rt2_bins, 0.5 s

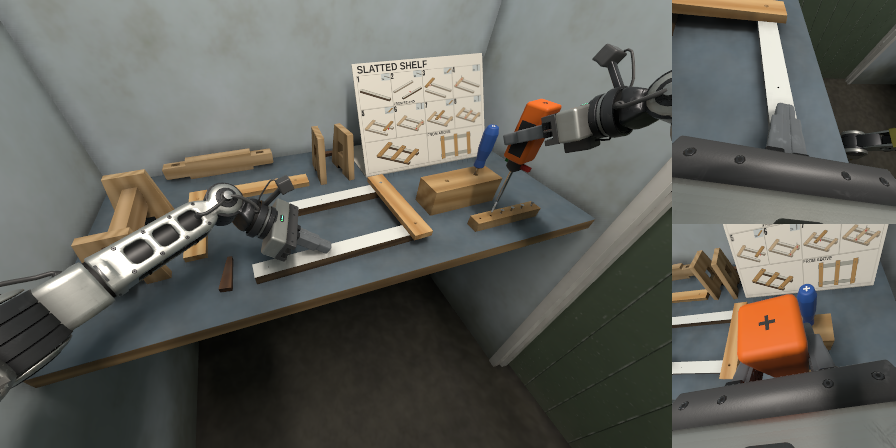R 610 -389 218, 74 34 -58, 42 -91 0, 42. L 514 -5 37, 0 -83 -56, -100 0 -1, 0. Base. Camera 123 -5 456, 74 -5 -68, -6 -100 0

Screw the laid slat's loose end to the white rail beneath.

0 118 200 162 128 128 128 252 128 128 128 128 128 128 255 128 128 128
